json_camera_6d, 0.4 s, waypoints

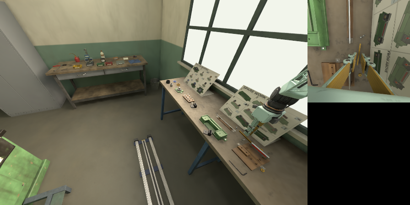R 726 227 780, 0 78 63, 98 -12 15, 19. Base. Camera 728, 0 -78 -63
{"arm": {"position": [0.726, 0.227, 0.780], "rotation": [-0.198, -0.613, 0.765, 0.980, -0.124, 0.155], "gripper": 0.019}, "base": [0.000, 0.000, 0.000]}

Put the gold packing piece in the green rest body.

{"arm": {"position": [0.726, 0.254, 0.801], "rotation": [-0.198, -0.614, 0.764, 0.980, -0.125, 0.154], "gripper": 0.013}, "base": [0.000, 0.000, 0.000]}
